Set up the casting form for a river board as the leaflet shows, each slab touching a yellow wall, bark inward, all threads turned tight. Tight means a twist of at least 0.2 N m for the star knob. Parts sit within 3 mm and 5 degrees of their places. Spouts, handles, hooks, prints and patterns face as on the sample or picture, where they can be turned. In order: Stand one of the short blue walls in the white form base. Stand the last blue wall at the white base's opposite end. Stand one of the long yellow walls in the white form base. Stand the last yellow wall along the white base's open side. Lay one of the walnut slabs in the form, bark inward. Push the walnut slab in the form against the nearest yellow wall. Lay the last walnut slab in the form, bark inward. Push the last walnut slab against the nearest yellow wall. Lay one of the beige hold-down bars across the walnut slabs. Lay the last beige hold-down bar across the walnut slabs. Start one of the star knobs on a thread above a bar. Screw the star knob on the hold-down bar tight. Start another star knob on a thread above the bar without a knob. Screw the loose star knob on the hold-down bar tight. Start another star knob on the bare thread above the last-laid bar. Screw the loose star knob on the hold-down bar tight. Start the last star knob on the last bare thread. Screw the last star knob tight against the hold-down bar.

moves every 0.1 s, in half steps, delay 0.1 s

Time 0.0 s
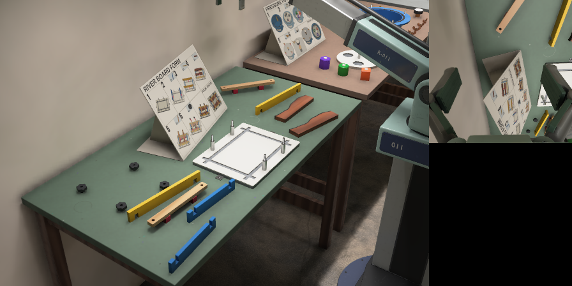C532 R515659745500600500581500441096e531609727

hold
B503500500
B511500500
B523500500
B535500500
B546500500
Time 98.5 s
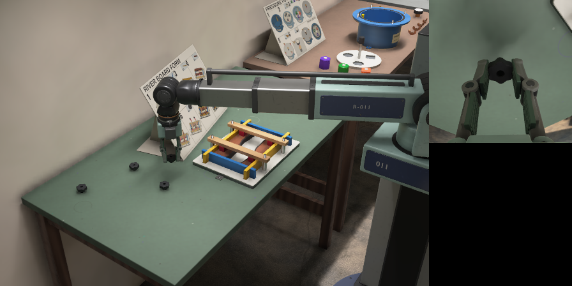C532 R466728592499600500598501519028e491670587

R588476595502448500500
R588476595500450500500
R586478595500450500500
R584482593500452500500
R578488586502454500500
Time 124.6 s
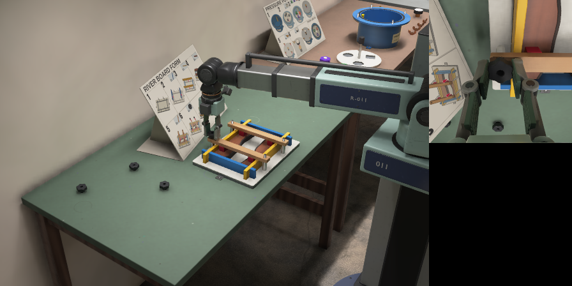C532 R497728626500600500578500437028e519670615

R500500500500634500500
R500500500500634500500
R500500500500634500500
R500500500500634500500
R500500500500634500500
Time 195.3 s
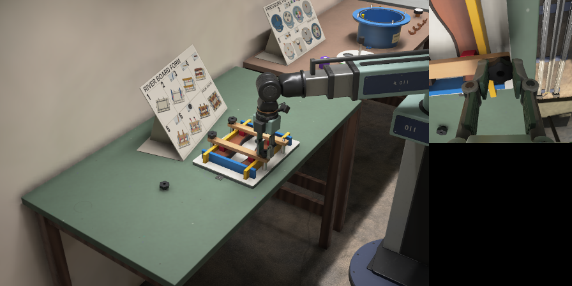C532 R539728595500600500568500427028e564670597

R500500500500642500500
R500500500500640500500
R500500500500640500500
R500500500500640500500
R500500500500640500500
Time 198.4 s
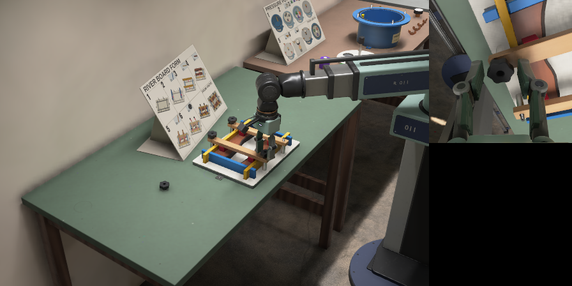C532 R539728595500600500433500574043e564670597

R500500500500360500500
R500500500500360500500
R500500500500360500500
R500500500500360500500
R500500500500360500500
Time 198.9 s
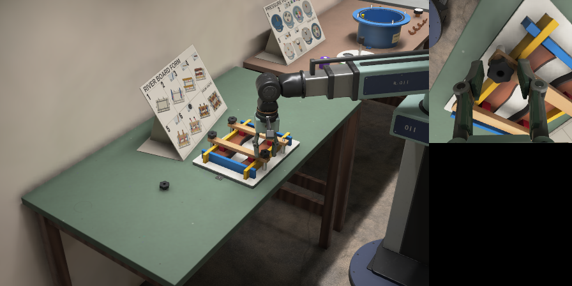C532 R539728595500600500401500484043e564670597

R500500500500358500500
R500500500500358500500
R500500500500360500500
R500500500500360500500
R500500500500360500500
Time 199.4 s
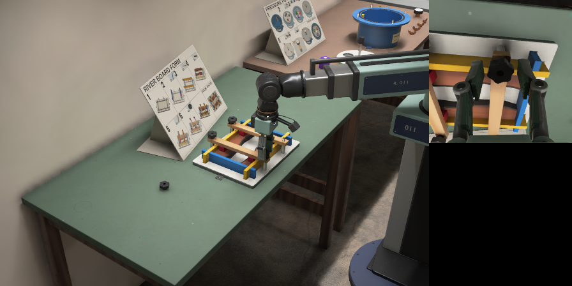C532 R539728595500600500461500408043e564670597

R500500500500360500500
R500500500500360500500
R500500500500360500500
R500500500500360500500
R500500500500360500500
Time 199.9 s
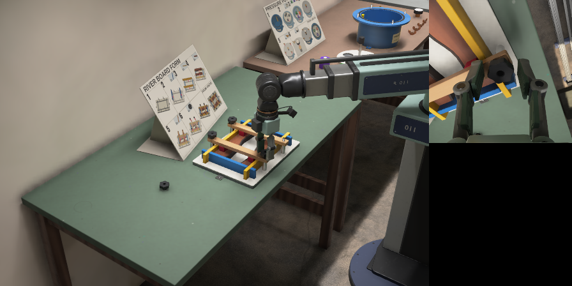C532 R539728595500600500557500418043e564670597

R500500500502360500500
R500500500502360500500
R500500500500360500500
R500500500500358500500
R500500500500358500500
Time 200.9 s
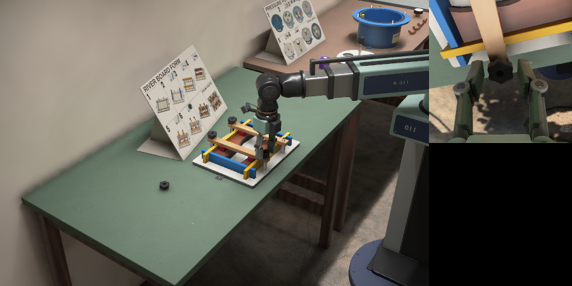C532 R539728595500600500572500569043e564670597

R500500500500498500460
R500500500500500500460
hold
hold
hold
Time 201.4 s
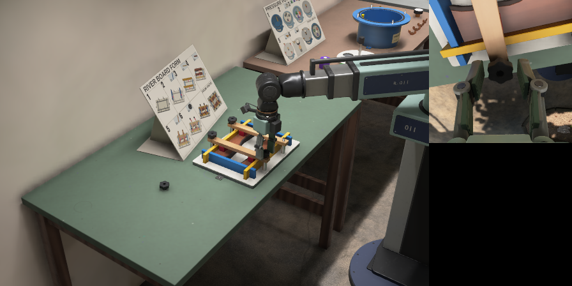C532 R539728595500600500572500570037e564670597

R500500500500500500472
hold
R500500500500508500500
R500500500500544500500
R500500500500588500500
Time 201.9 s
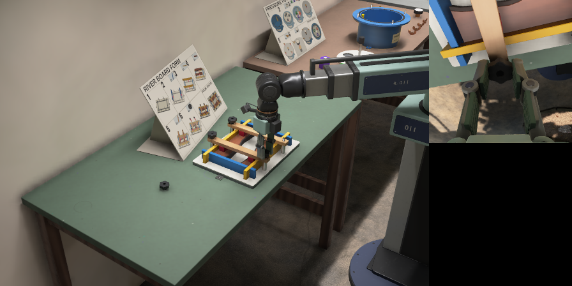C532 R539728595500600500574500568028e564670597

R500500500500620500500
R500500500500634500500
R500500500500638500500
R500500500500640500500
R500500500500642500500
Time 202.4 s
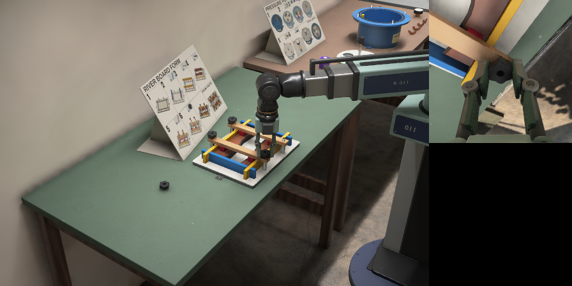C532 R539728595500600500599500489028e564670597

R500500500500642500500
R500500500500642500500
R500500500500640500500
R500500500500640500500
R500500500500640500500
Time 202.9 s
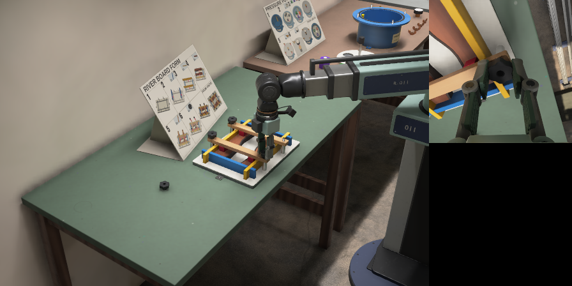C532 R539728595500600500543500410028e564670597

R500500500500640500500
R500500500500640500500
R500500500500642500500
R500500500500642500500
R500500500500642500500
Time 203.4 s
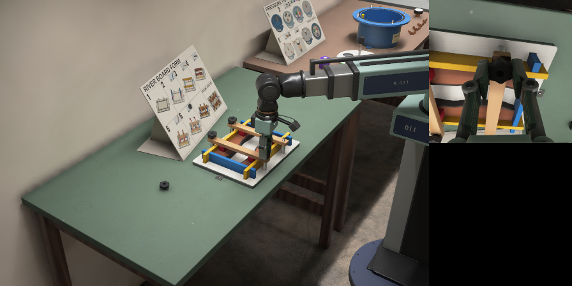C532 R539728595500600500447500415028e564670597

R500500500500640500500
R500500500500640500500
R500500500500640500500
R500500500500640500500
R500500500500640500500
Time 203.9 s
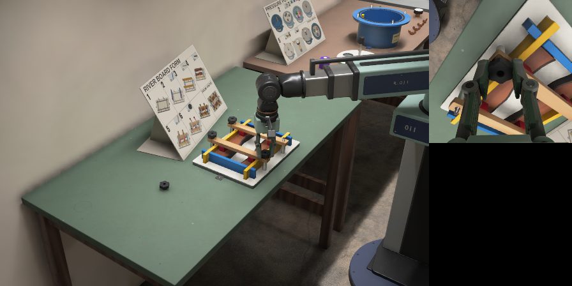C532 R539728595500600500400500500028e564670597

R500500500500642500500
R500500500500642500500
R500500500500642500500
R500500500500632500500
R500500500500596500500
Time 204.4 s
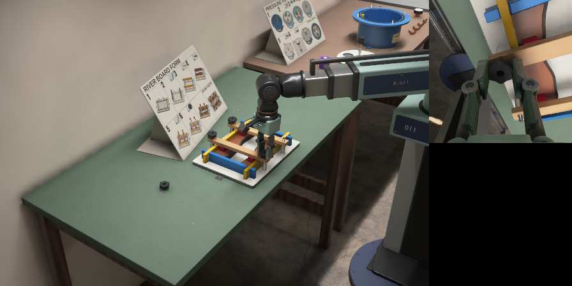C532 R539728595500600500447500584028e564670597

hold
R500500500500520500500
hold
hold
hold
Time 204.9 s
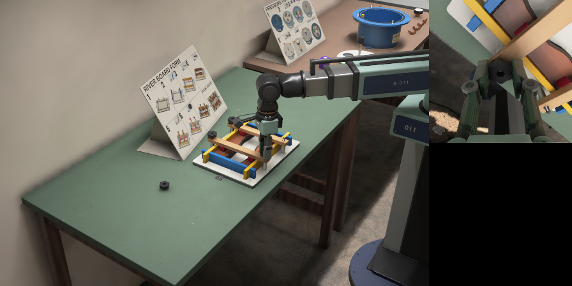C532 R539729595500600500476500597028e564670597

R500500500500500500515
hold
hold
hold
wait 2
R500500500500476500500
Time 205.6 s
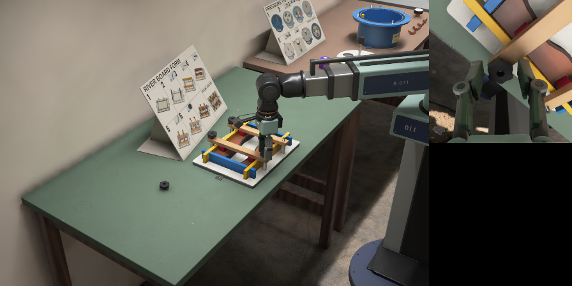C532 R539729595500600500476500597043e564670597

R500500500500432500500
R500500500500392500500
R500500500500370500500
R500500500500364500500
R500500500500362500500
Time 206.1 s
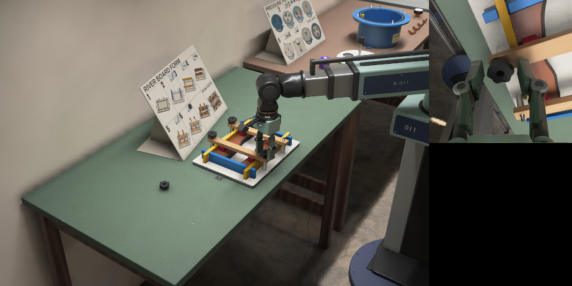C532 R539729595500600500433500575043e564670597

R500500500500360500500
R500500500500360500500
R500500500500358500500
R500500500500360500500
R500500500500360500500
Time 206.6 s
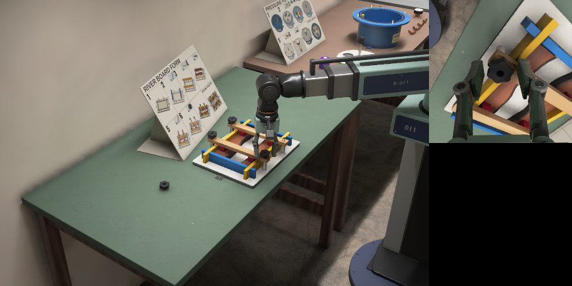C532 R539729595500600500401500484043e564670597

R500500500500360500500
R500500500500360500500
R500500500500360500500
R500500500500360500500
R500500500500358500500
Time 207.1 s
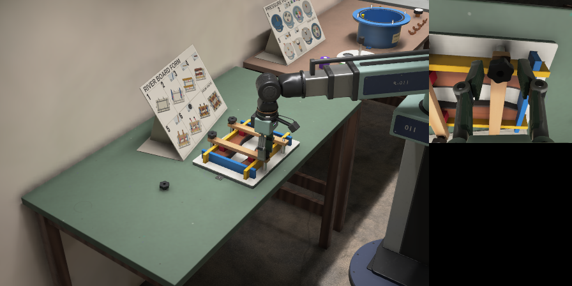C532 R539729595500600500460500408043e564670597

R500500500500358500500
R500500500500360500500
R500500500500360500500
R500500500500360500500
R500500500500360500500
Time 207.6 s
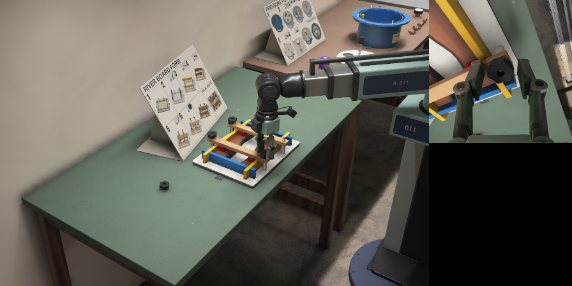C532 R539729595500600500556500417043e564670597

R500500500500360500500
R500500500500360500500
R500500500500360502500
R500500500500360502500
R500500500500358500500
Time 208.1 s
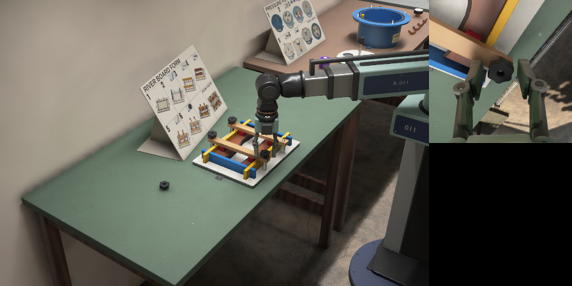C532 R539729595500600500600500503043e564670597

R500500500500382500500
R500500500500426500500
hold
hold
R500500500500498500460
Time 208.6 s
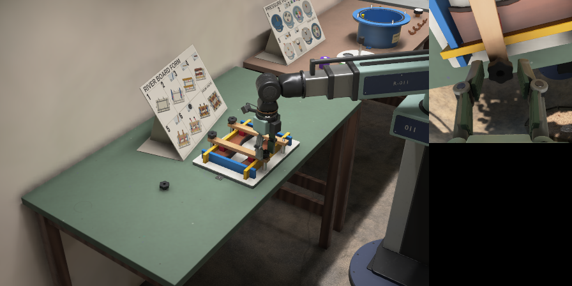C532 R539728595500600500573500569043e564670597

R500500500500500500460
R500500500500500500460
hold
R500500500500500500470
hold
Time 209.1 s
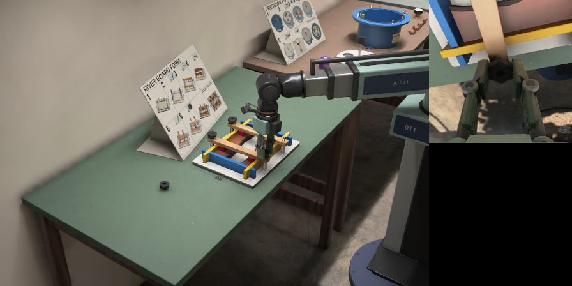C532 R539728595500600500572500569028e564670597

R500500500500524500500
R500500500500566500500
R500500500500608500500
R500500500500630500500
R500500500500638500500
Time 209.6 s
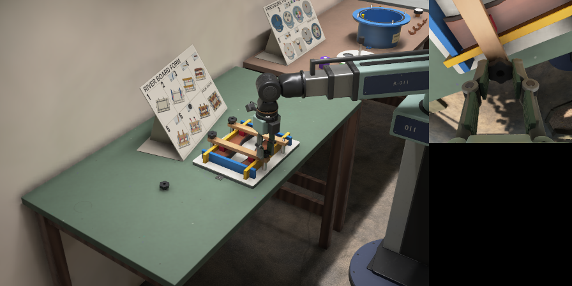C532 R539728595500600500589500545028e564670597

R500500500500640500500
R500500500500640500500
R500500500500640500500
R500500500500640500500
R500500500500640500500
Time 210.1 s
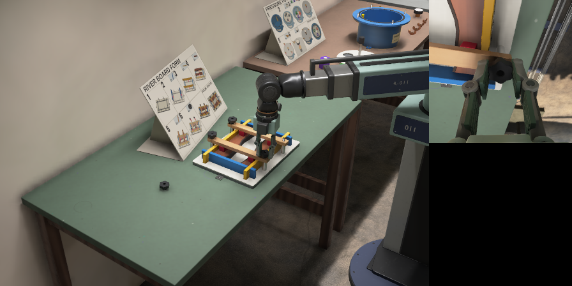C532 R539729595500600500587500450028e564670597

R500500500500640500500
R500500500500640500500
R500500500500640500500
R500500500500640500500
R500500500500640500500
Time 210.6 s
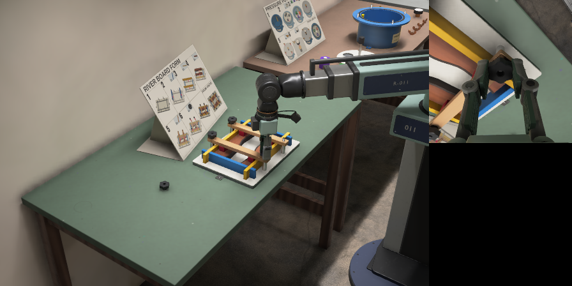C532 R539729595500600500505500400028e564670597

R500500500500642500500
R500500500500642500500
R500500500500642500500
R500500500500640500500
R500500500500640500500
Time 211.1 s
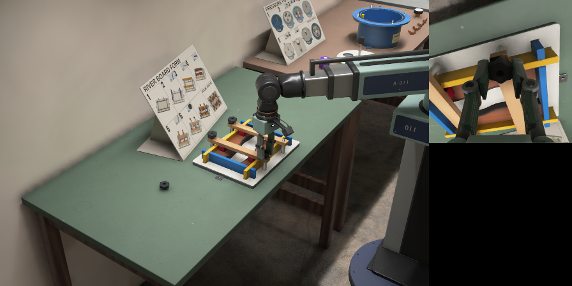C532 R539729595500600500418500443028e564670597

R500500500500640500500
R500500500500640500500
R500500500500640500500
R500500500500640500500
R500500500500640500500
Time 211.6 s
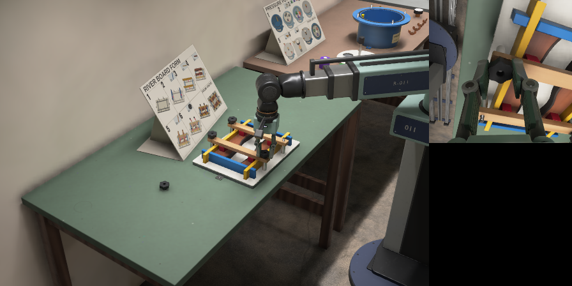C532 R539729595500600500408500539028e564670597

R500500500500640500500
R500500500500616500500
R500500500500574500500
hold
R500500500500512500500
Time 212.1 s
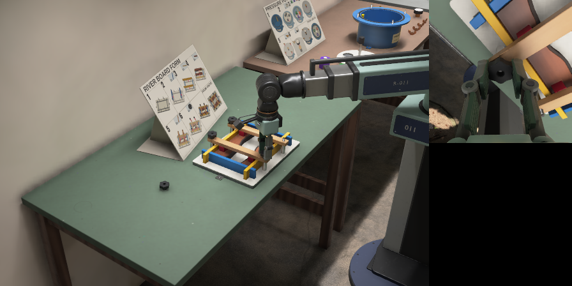C532 R539729595500600500471500596028e564670597

hold
hold
R500500500500500500514
hold
hold
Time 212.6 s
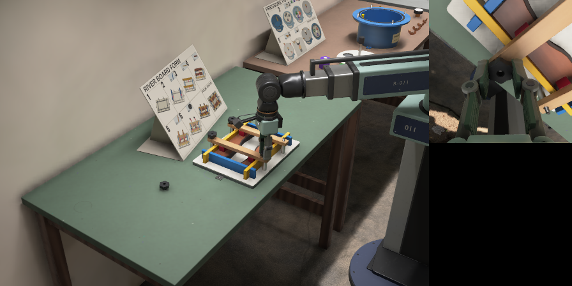C532 R539729595500600500476500597028e564670597

hold
R500500500500494500500
R500500500500458500500
R500500500500414500500
R500500500500382500500
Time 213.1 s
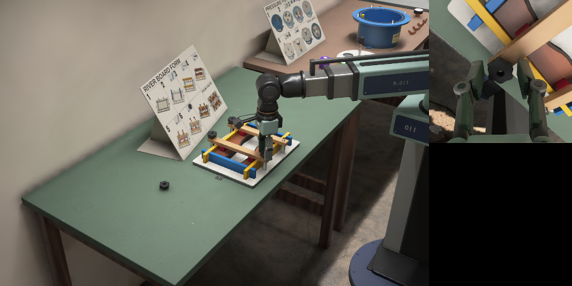C532 R539729595500600500470500595042e564670597

R500500500500368500500
R500500500500364500500
R500500500500364500500
R500500500500364500500
R500500500500364500500
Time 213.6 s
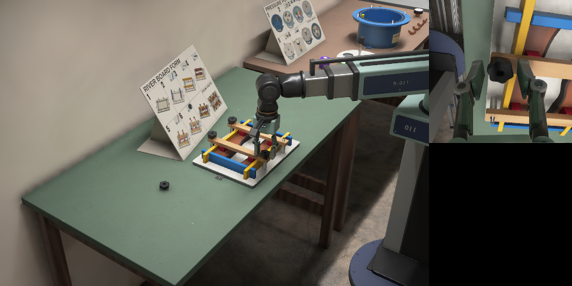C532 R539729595500600500407500536042e564670597

R500500500500362500500
R500500500500362500500
R500500500500364500500
R500500500500364500500
R500500500500364500500
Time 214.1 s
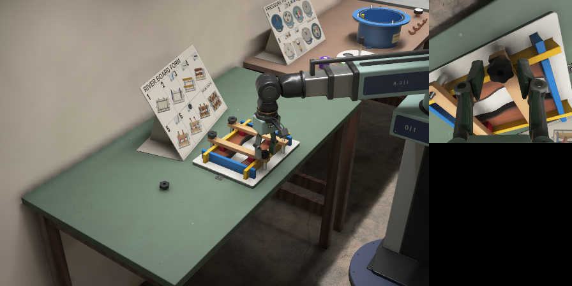C532 R539729595500600500418500442042e564670597

R500500500500362500500
R500500500500362500500
R500500500500370500500
R500500500500408500500
R500500500500450500500
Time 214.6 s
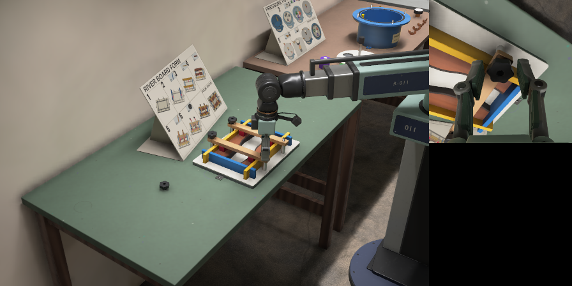C532 R539729595500600500502500400042e564670597

hold
R500500500500494500460
R500500500500498500460
R500500500500500500460
hold
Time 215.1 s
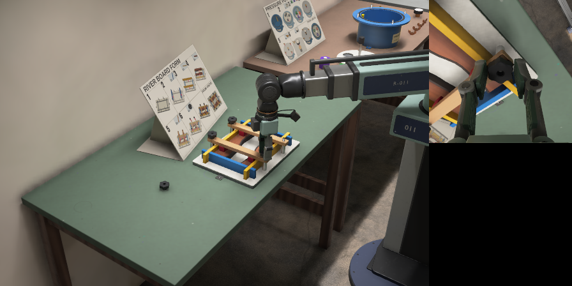C532 R539729595500600500525500403028e564670597

R500500500500506500500
R500500500500530500500
R500502500500556500500
R500502500500578500500
R500502500500582500500
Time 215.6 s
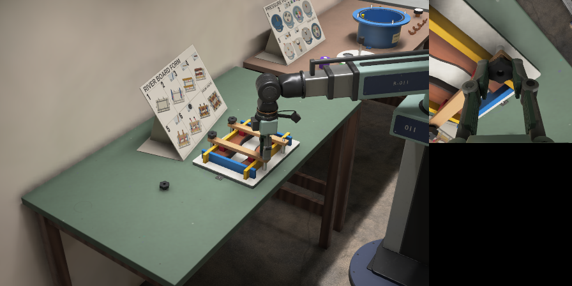C532 R539729595500600500512500401028e564670597

R500502500500562500500
R500502500500536500500
hold
hold
hold
